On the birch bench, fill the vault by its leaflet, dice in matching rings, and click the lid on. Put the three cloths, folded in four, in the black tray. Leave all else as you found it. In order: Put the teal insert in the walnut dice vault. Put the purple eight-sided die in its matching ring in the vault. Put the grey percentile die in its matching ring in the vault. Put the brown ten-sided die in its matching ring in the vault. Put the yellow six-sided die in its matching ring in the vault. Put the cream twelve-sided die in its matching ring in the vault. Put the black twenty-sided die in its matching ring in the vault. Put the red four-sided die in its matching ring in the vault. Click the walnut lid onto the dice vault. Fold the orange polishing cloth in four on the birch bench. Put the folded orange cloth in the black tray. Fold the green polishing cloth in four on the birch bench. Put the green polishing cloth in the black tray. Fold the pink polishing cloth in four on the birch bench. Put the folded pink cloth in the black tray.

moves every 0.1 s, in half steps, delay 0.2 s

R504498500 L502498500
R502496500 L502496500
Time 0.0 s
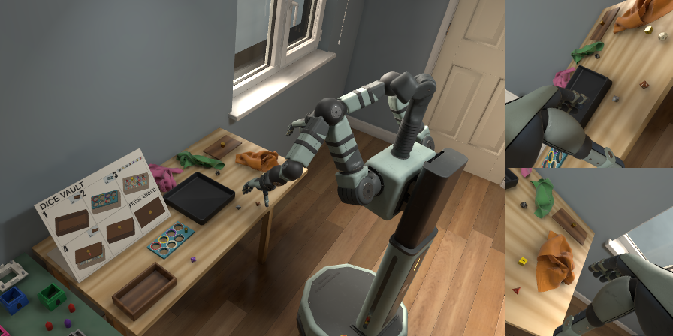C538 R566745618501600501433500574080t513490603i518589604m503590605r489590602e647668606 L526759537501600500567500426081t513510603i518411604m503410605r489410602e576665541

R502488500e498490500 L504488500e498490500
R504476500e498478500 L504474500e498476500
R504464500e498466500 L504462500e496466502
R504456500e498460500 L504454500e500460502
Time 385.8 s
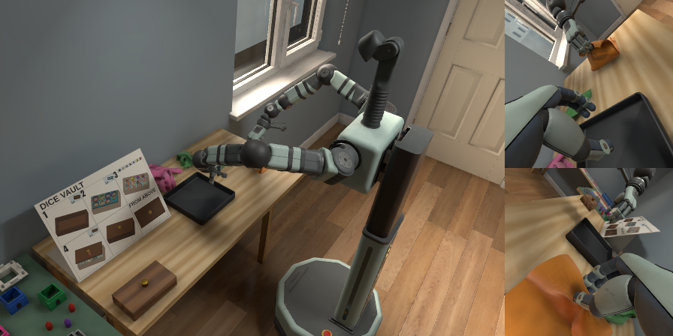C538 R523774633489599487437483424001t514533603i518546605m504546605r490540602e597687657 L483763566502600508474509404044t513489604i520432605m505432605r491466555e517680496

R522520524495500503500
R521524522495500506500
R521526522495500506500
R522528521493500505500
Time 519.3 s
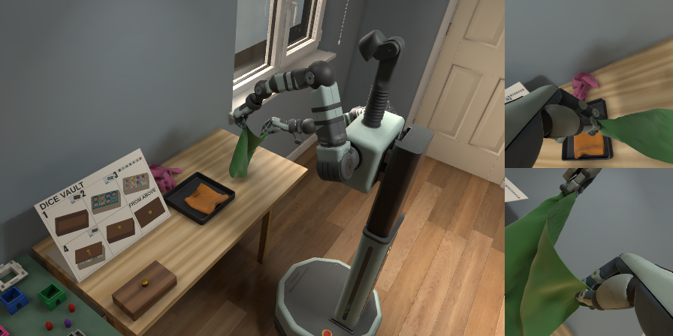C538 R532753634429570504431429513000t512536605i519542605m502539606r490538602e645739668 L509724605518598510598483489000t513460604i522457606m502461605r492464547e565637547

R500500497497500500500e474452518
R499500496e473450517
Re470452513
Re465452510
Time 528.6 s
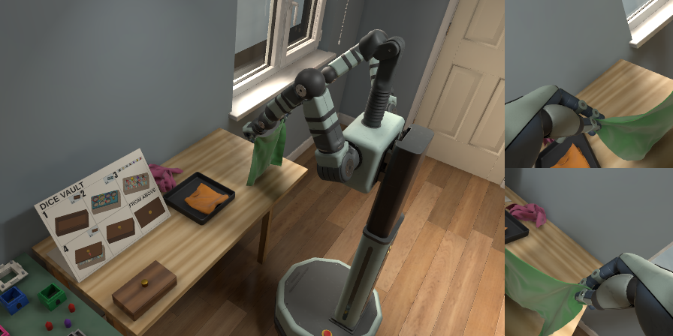C538 R552734640482595475415498552000t512536605i519542605m502540606r490538602e636644649 L521734595519595524577501436000t512460604i522457606m502461605r492464547e554635527

R502518499496500501500 L499520498502500496500
R498520501 L495522503
R495522503498500501500 L492522506
R490520507 L489520508
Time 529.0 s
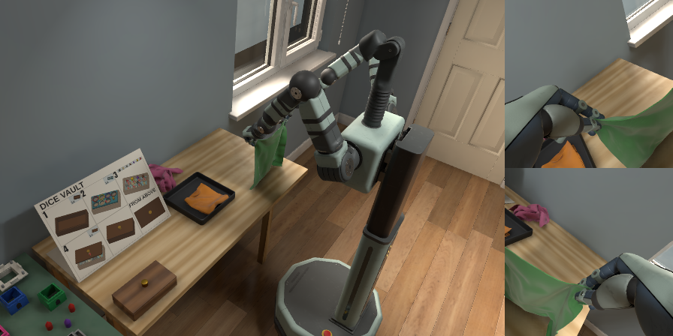C538 R553738639482594471415500552000t512536605i519542605m502540606r490538602e636646652 L521738595522594526577499436000t512460604i522457606m502461605r492464547e550637527

R485518510 L485518510
R484516511 L482514513
R480514514500502500500 L479514512
R478512513 L478512513
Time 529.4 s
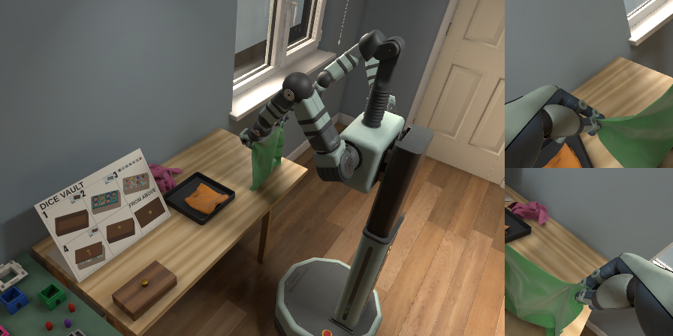C538 R550742641482594471415500552000t512536605i519542605m502540606r490538602e632650655 L518742597522594526577499436000t512460604i522457606m502461605r492464547e546640530

R476510514 L479510515
R477510516 L480510514
R479512515 L480512514
R480514514 L480514514
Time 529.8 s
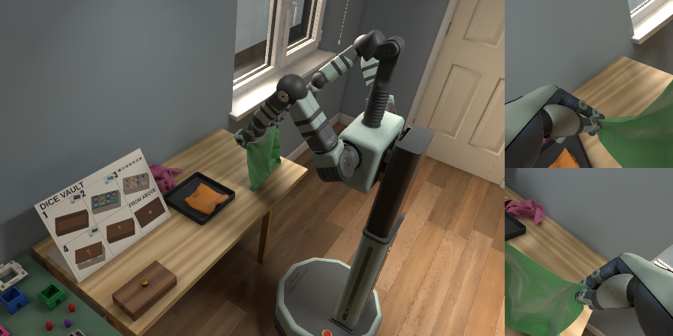C538 R545745645482594471415500553000t512536605i519542605m502540606r490538602e628652656 L513745601522594526577499436000t512460604i522457606m502461605r492464547e542644533

R480514514 L480516514
R482516513 L482516513
R482518513 L484518511
R482520513 L484518511
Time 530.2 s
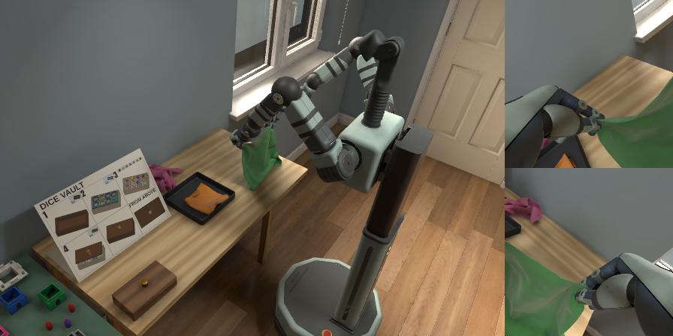C538 R540748648482594471415500553000t512536605i519542605m502540606r490538602e624655657 L509749604522594526577499436000t512460604i522457606m502461605r492464547e539647536

R484520511 L484518511
R484520511 L484520511
R484520511 L482520510
R484520511 L482520510
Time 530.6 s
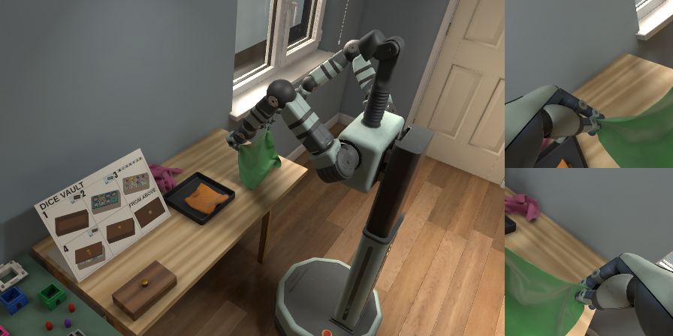C538 R536753651482594471415500552000t512536605i519542605m502540606r490538602e619659658 L505753607522594526577499436000t512460604i522457606m502461605r492464547e535651539

R484520511 L484520511
R484520511 L484520511
R484520511 L484520511
R484520511 L485520510
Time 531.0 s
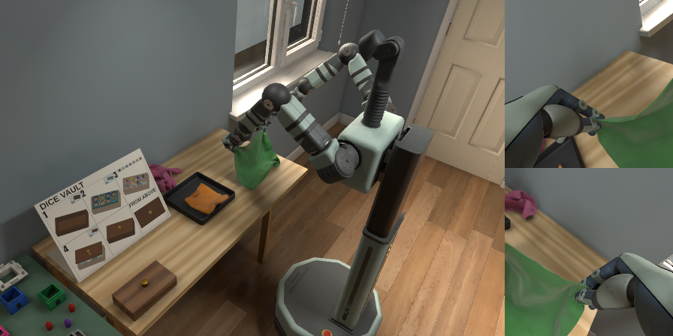C538 R533758654482594471415500552000t512536605i519542605m502540606r490538602e615663659 L501757609522594526577499436000t512460604i522457606m502461605r492464547e532656542

R486516508 L489516508
R492510506 L493510505
hold
R502500499 L502498499
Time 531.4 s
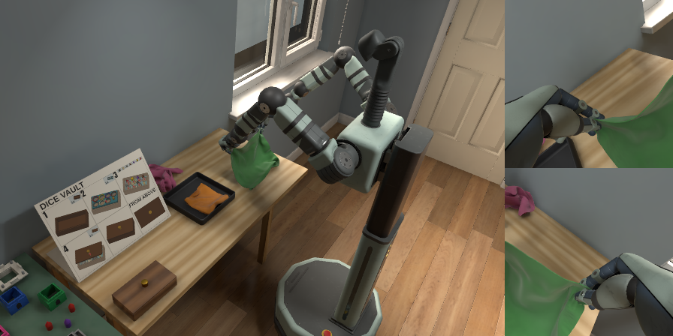C538 R529762656482594471415500552000t512536605i519542605m502540606r490538602e612667660 L498762612522594526577499436000t512460604i522457606m502461605r492464547e530661545

L502498499
hold
hold
hold
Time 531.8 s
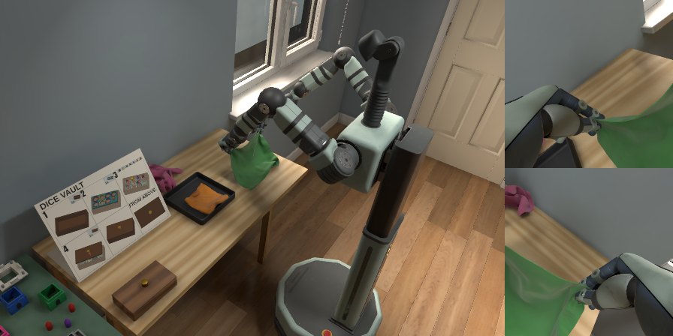C538 R529762656482594471415500552000t512536605i519542605m502540606r490538602e611668660 L498762612522594526577500436000t512460604i522457606m502461605r492464547e529662545

R502498499
L500498500
hold
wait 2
R507492495 L505492494
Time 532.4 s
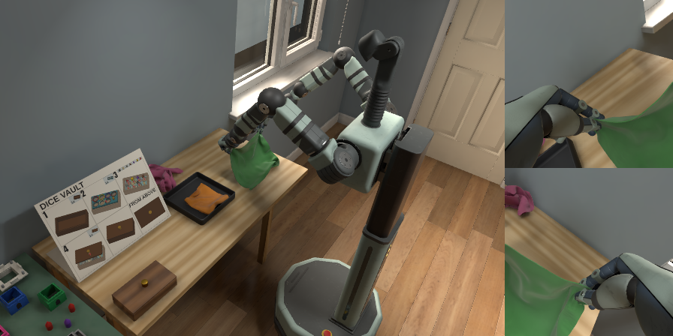C538 R529762656482594471415500552000t512536605i519542605m502540606r490538602e611668660 L497762612522594526577500436000t512460604i522457606m502461605r492464547e529662545

R513486491 L512486489
R518478487 L518478485
R521474485 L522474482
R524472486e523484501 L521472481
R526472484 L521472481500498500500
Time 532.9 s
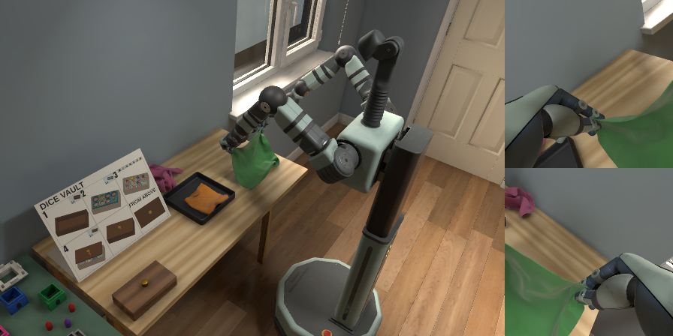C538 R531760655482594471415500552000t512536605i519542605m502540606r490538602e613665659 L499760611522594526577500436000t512460604i522457606m502461605r492464547e531659544

R523472484 L521472481
R523472484 L523472481
R523472484 L522472479
R525472483 L521472481
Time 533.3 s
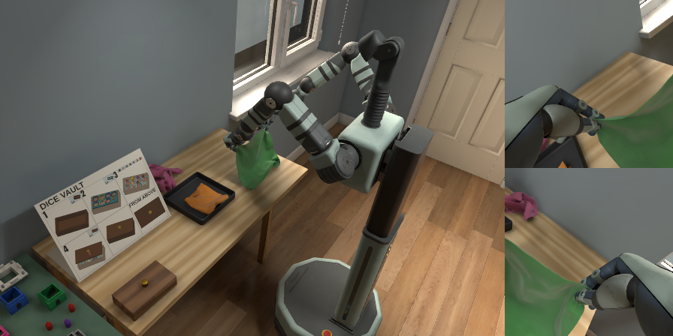C538 R535754652482594471415500552000t512536605i519542605m502540606r490538602e618661659 L503754607522594526577500437000t512460604i522457606m502461605r492464547e534653540

R525472483 L522472482
R524472486 L522474482
R522472487 L522472482
R520470486499498498500 L520472483
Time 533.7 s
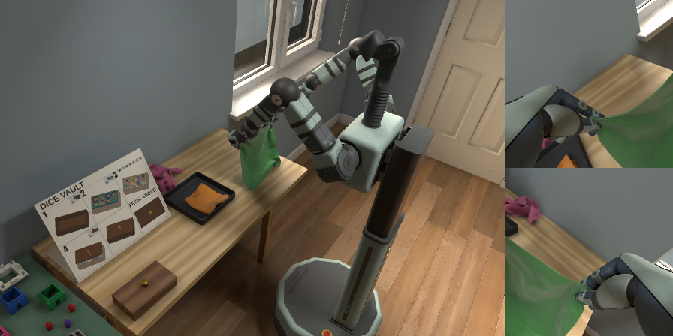C538 R540748649482594471415500553000t512536605i519542605m502540606r490538602e624656658 L508748603522594526577500437000t512460604i522457606m502461605r492464547e538648536

R520470486 L518470485
R518468487 L517468486
R516468489 L515466487
R515466490 L514466488
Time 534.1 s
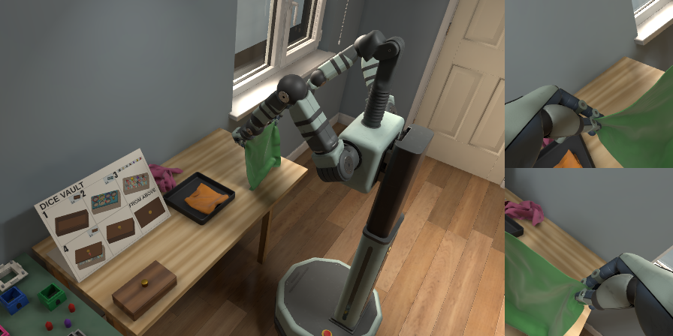C538 R544742646482594470415501552000t512536605i519542605m502540606r490538602e629652656 L512742600522594526577500437000t512460604i522457606m502461605r492464547e543643532

R515466490 L512466489
R513464491 L513464491
R510464490 L513464491
R510464490 L513464491
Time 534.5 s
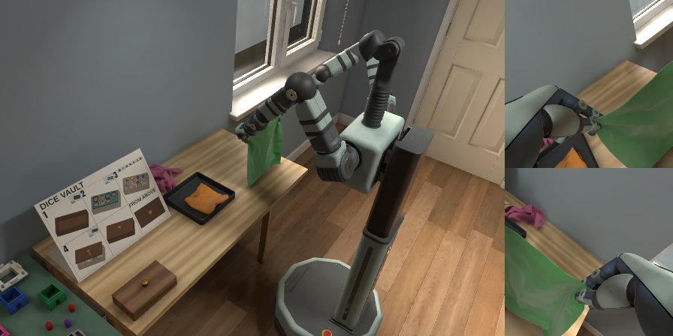C538 R548735644482594470415501552000t512536605i519542605m502540606r490538602e635648653 L514735598522594526577500437000t512460604i522457606m502461605r492464547e548639527

R511464492 L511464492
R511466492 L510464493
R508472494 L510472493
R507480495503500500500 L507480495
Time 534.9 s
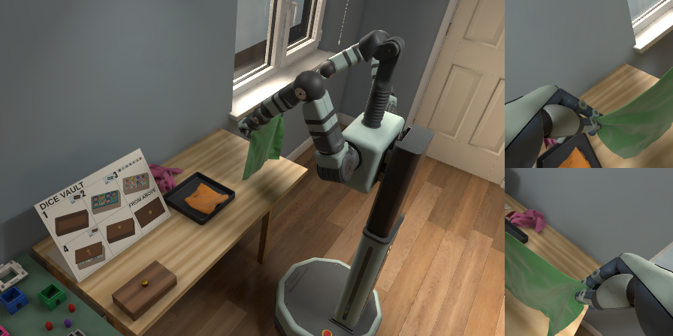C538 R550728643482594470415501552000t512536605i519542605m502540606r490538602e640645650 L517728596522594526577500437000t512460604i522457606m502461605r492464547e554635523

R503490498 L503490498
hold
hold
hold
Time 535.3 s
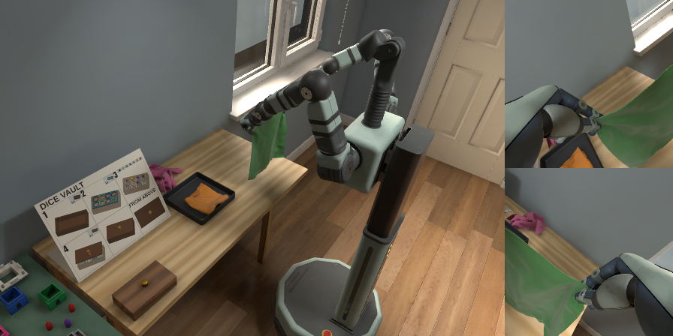C538 R551723642482594471415500552000t512536605i519542605m502540606r490538602e643643648 L518724595522594526577500437000t512460604i522457606m502461605r492464547e557633521

L502498496501500502500
hold
hold
L502500499
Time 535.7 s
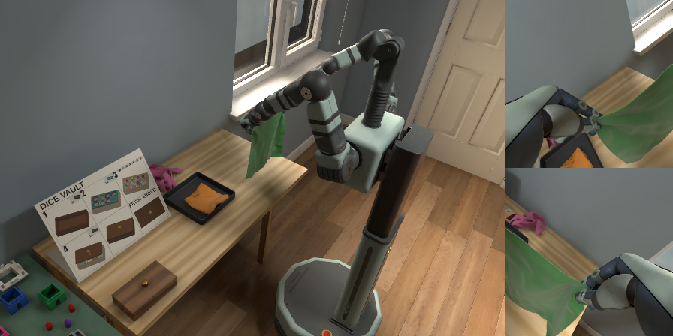C538 R551724642482594471415500552000t512536605i519542605m502540606r490538602e642643648 L518724595521594526577500437000t512460604i522457606m502461605r492464547e557633520

hold
hold
hold
hold
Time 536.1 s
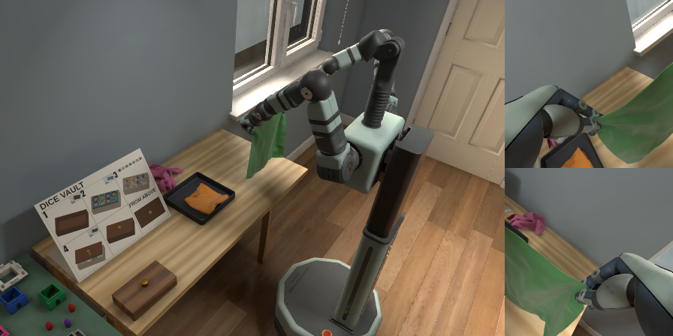C538 R551724642482594471415500552000t512536605i519542605m502540606r490538602e642643648 L518724595521594526577500437000t512460604i522457606m502461605r492464547e557633520

hold
hold
hold
hold
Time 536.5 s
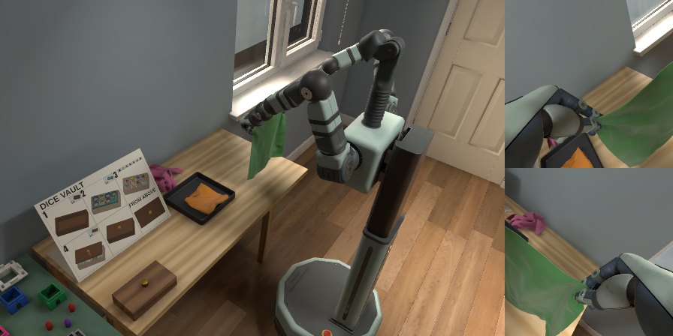C538 R551724642482594471415500552000t512536605i519542605m502540606r490538602e642643648 L518724595521594526577500437000t512460604i522457606m502461605r492464547e557633520

hold
hold
hold
hold
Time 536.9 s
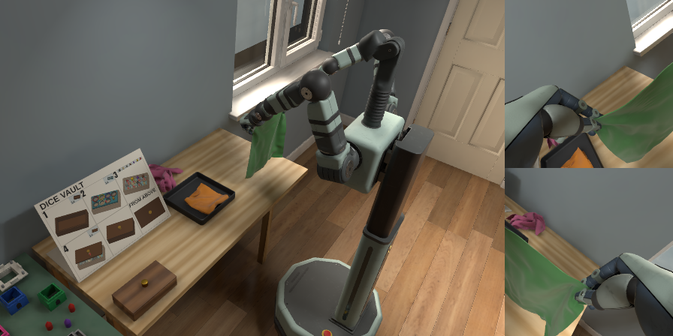C538 R551724642482594471415500552000t512536605i519542605m502540606r490538602e642643648 L518724595521594526577500437000t512460604i522457606m502461605r492464547e557633520

hold
hold
R503504500 L501504502
R503510505 L502512506
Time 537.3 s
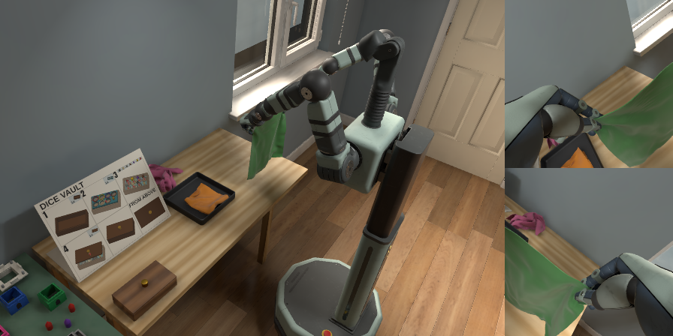C538 R551724642482594471415500552000t512536605i519542605m502540606r490538602e642643648 L518724595521594526577500437000t512460604i522457606m502461605r492464547e557633520

R502518510 L501518512
R499522516 L499522516502500499500
R494522516 L494522516
R490520514 L489520515
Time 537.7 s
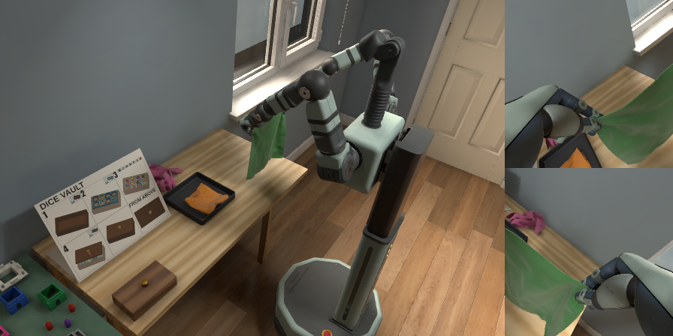C538 R551726643482594471415500552000t512536605i519542605m502540606r490538602e642644650 L518726597521594526577500437000t512460604i522457606m502461605r492464547e555634523

R488516514 L483516514500500500500
R483514514 L482514513
R479512515 L480514514
R478512513 L479514515
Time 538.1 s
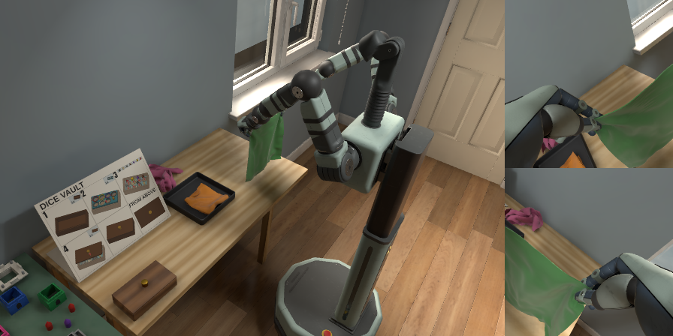C538 R549730647482594471415500552000t512536605i519542605m502540606r490538602e639647652 L515730601522594527577500437000t512460604i522457606m502461605r492464547e551637527

R478514513 L479514515
R479516515 L480514514
R480516514498500501500 L480516514
R482516513 L482516513
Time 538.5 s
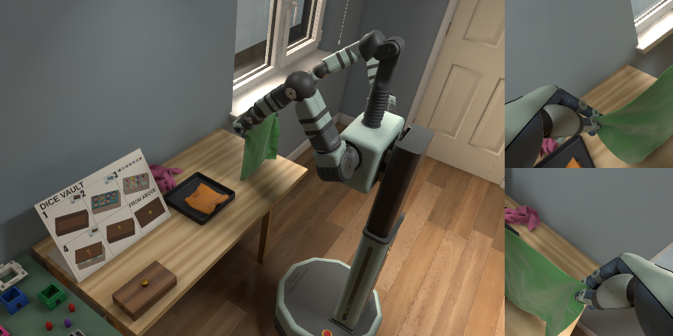C538 R544734651483594471415500552000t512536605i519542605m502540606r490538602e633649654 L511734604522594527577500437000t512460604i522457606m502461605r492464547e547640531

R484518511 L482518510
R485520510 L482520510
R484522509 L484522509
R484522509 L485524510
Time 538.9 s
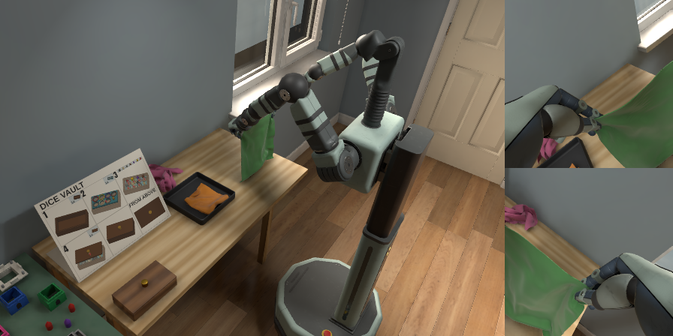C538 R540738654482594470414500552000t512536605i519542605m502540606r490538602e629652656 L506738607522594527577500437000t512460604i522457606m502461605r492464547e543644535

R485522510 L485524510
R485522510 L485522510
R484522511 L484522509
R485524510 L484522509
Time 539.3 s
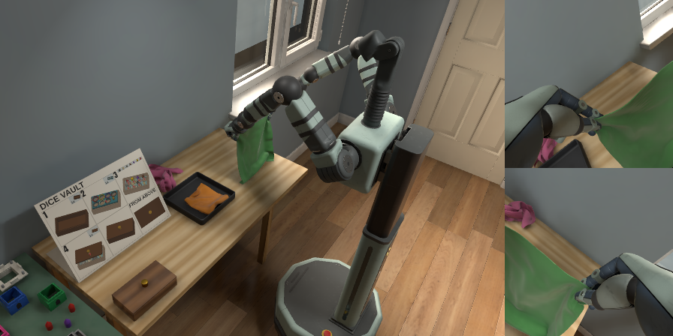C538 R536743656482594470414500552000t512536605i519542605m502540606r490538602e624655657 L503743610522594527577500437000t512460604i522457606m502461605r492464547e539648538

R485522510 L485522510
R485522510 L485522510
R485522510 L485522510
R485522510 L485522510
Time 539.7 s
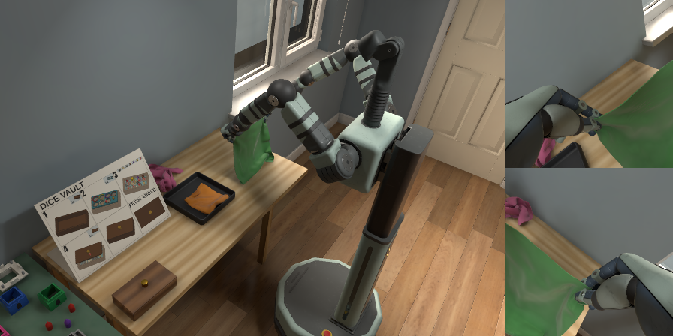C538 R532748659482594470414500552000t512536605i519542605m502540606r490538602e620659659 L499748612522594527577500437000t512460604i522457606m502461605r492464547e535652541

R485522510 L485522510
R485522510500502500500 L484522509
R485522510 L484524509
R485522510 L484524509
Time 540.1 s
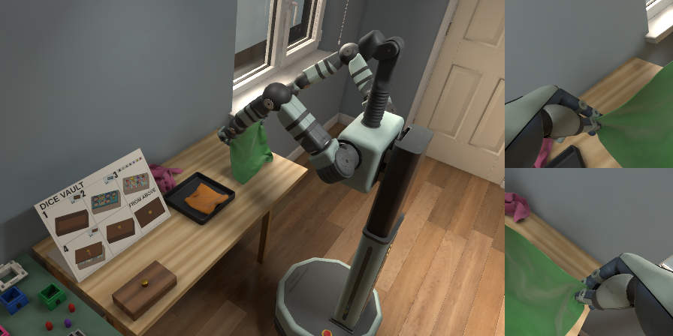C538 R529753661482594470414500551000t512536605i519542605m502540606r490538602e615664660 L496753615522594527577500437000t512460604i522457606m502461605r492464547e532657544

R485522510 L485522510
R485522510 L485520510
R485522510 L485522510
R485522510 L485522510
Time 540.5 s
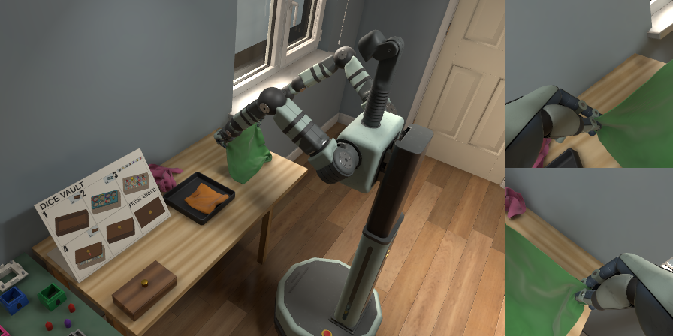C538 R525758664482594470415500552000t512536605i519542605m502540606r490538602e611668660 L492758617522594527577500437000t512460604i522457606m502461605r492464547e530663547

R489518508 L489516508
R492510506 L493510505
R497504500 L498504501
hold
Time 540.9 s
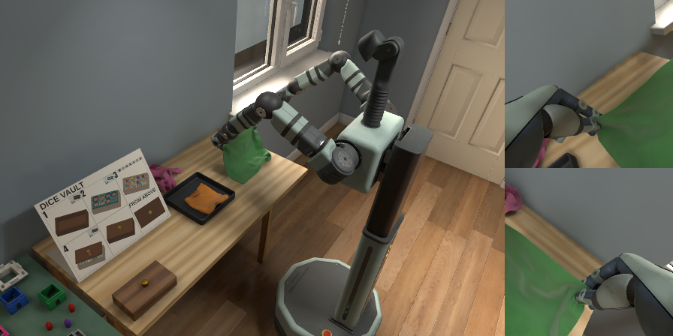C538 R522763666482594470415500552000t512536605i519542605m502540606r490538602e608673660 L489763620522594527577500437000t512460604i522457606m502461605r492464547e527668549

hold
R502498499
hold
hold
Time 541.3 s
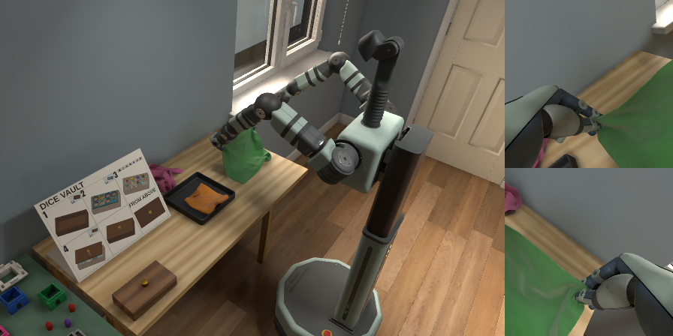C538 R521764666482594471415500552000t512536605i519542605m502540606r490538602e607674660 L488764620522594527577500437000t512460604i522457606m502461605r492464547e527669550

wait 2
R504492495 L504494495
R507486493 L506488491
R510480490 L509482489
R512478486e511490502 L512478486
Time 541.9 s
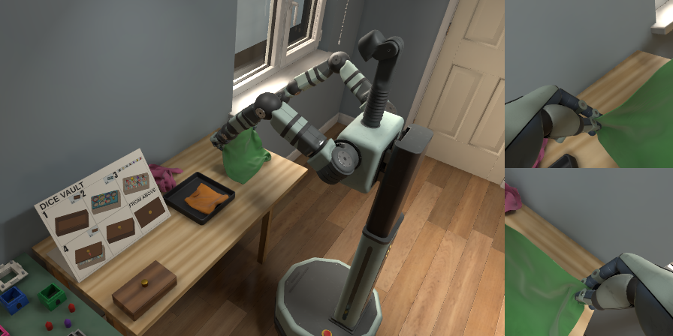C538 R522763666482594471415500552000t512536605i519542605m502540606r490538602e607673660 L488763620522594527577500437000t512460604i522457606m502461605r492464547e527669550

R512476486 L511476485
R512476486 L511476485
R512476486 L511476485
R511476485 L511476485
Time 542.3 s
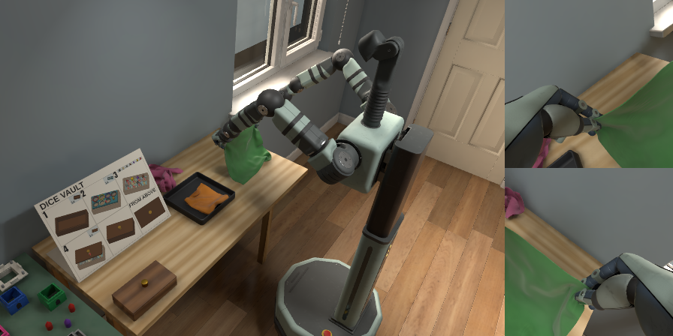C538 R524758664482594471415500552000t512536605i519542605m502540606r490538602e610670660 L490759617522594527577500437000t512460604i522457606m502461605r492464547e529664547

R511476485 L512476486
R511476485 L512476486
R511476485 L511478485
R509478484 L510478483
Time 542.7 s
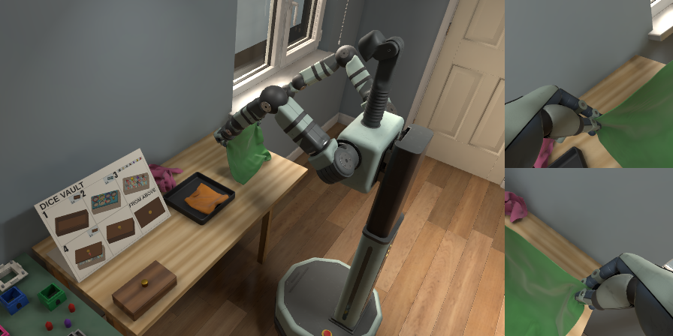C538 R526754661482594471415500552000t512536605i519542605m502540606r490538602e613666659 L493754614522594527577500437000t512460604i522457606m502461605r492464547e531660545

R507478483 L507478483
R506480481 L506478481
R505480479 L504480478
R504480478 L503482476
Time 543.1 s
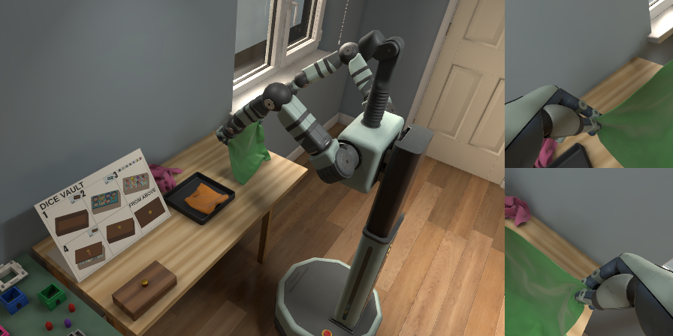C538 R527749658482594470415500552000t512536605i519542605m502540606r490538602e615662658 L494749611522594527577500437000t512460604i522457606m502461605r492464547e533655541

R503480476 L501482477
R503480476 L504482478
R503482476 L504480478
R502482479 L502482479
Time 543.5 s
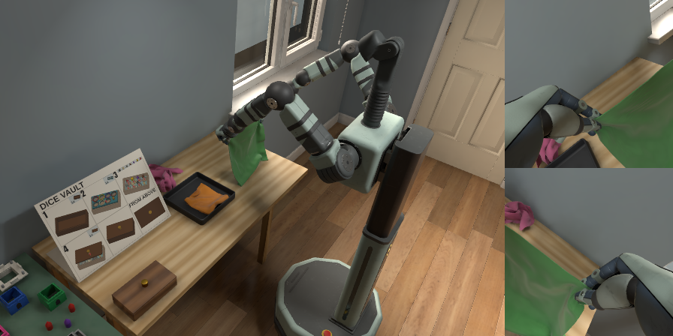C538 R528745654482594471415500552000t512536605i519542605m502540606r490538602e616659656 L494746607522594527577500437000t512460604i522457606m502461605r492464547e534652537

R502486482500498500500 L502486482
R502490486 L500490486
L501494492
hold
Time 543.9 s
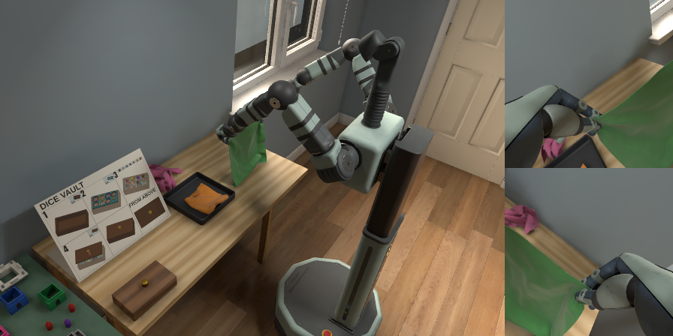C538 R528742650482594470414500552000t512536605i519542605m502540606r490538602e617656654 L495743603522594527577500437000t512460604i522457606m502461605r492464547e535649533

R502498499 L503498500
hold
R502498499
hold
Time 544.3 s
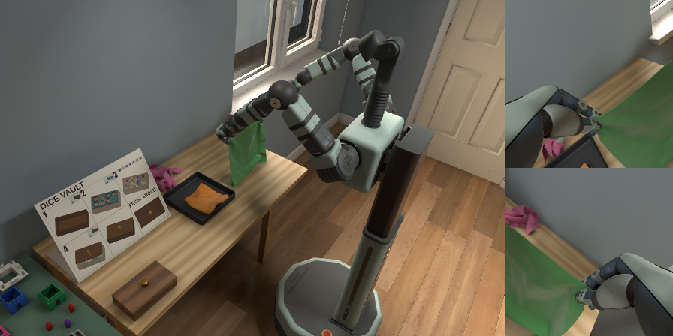C538 R528742649482594470414500552000t512536605i519542605m502540606r490538602e617656654 L495742602522594527577500437000t512460604i522457606m502461605r492464547e536649533

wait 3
R506492498503500498500 L508492497
R512484496508500497500 L514482495
R519474492509498496500 L518472495498500501500
R523468491511496495500 L521468492
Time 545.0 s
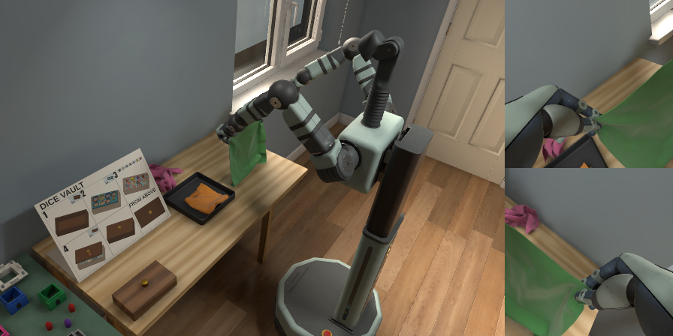C538 R528741649483595472414500552000t512536605i519542606m502540606r490538602e617655653 L495741602522594527577500437000t512460604i522457606m502461605r492464547e536648532

R524468493513496494500 L524466493
R524470493511496492500 L525466494
R523470494511496492500 L525468494
R523470494513496494500 L525470494
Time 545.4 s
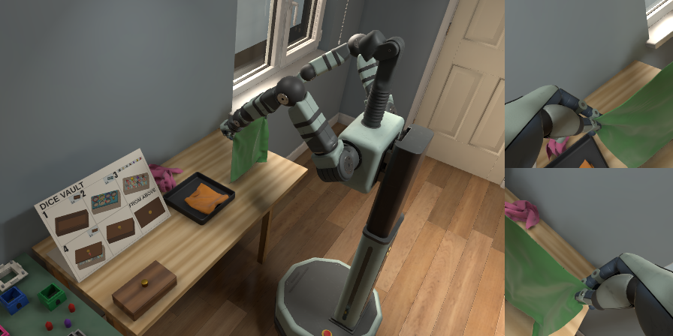C538 R533735648488597479413500550000t512536605i519542606m502540606r490538602e620649649 L500735601521594526577500437000t512460604i522457606m502461605r492464547e541644530

R527472493513496494500 L528474495
R531474495513496494500 L531476495
R534478496513496494500 L534478496
R537482496511498495500 L537482496
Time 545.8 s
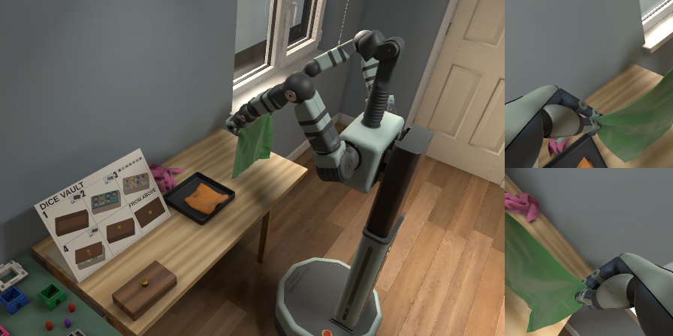C538 R538729647493599488412500547000t512536605i519542606m502540606r490538602e623644644 L505729600521594526577500437000t512460604i522457606m502461605r492464547e546639528

R537486496511496495500 L538486498
R539486497510496493500 L539486500
R539486497511496492500 L539486500
R539488497511496495500 L539488500
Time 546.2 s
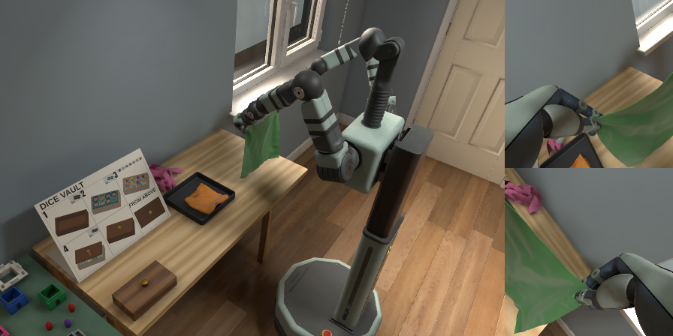C538 R545726647497600496411500545000t512536605i519542606m502540606r490538602e629639639 L512726600521594526577500437000t512460604i522457606m502461605r492464547e552636526

R532490497509498496500 L530490498
R523492498505498497500 L522492499
R512496499503498498500 L512496499
hold
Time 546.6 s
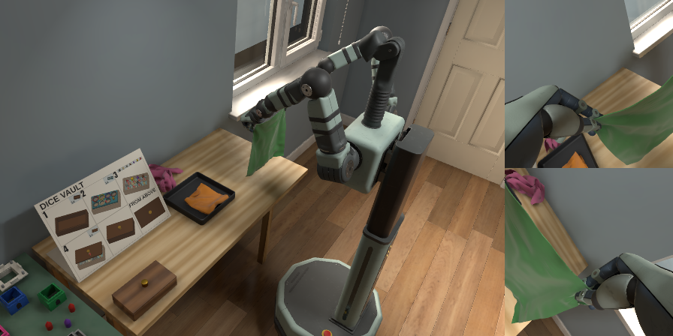C538 R553723647501600503410500543000t512537605i519542606m502540606r490538602e634636636 L519723600521594526577500437000t512460604i522457606m502461605r492464547e558633525

hold
hold
hold
hold
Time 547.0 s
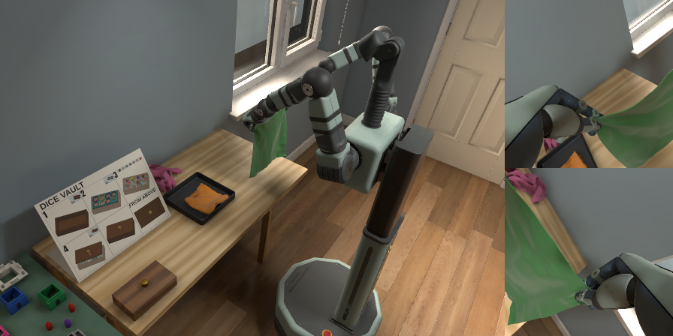C538 R553723647502600504410500543000t512537605i519542606m502540606r490538602e635636635 L520723600521594526577500437000t512460604i522457606m502461605r492464547e559633525

hold
hold
hold
hold
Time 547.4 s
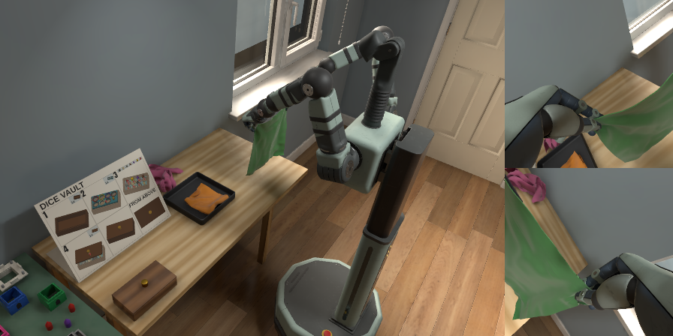C538 R554723647502600504410500543000t512537605i519542606m502540606r490538602e635636635 L520723600521594526577500437000t512460604i522457606m502461605r492464547e559633525

hold
hold
hold
hold
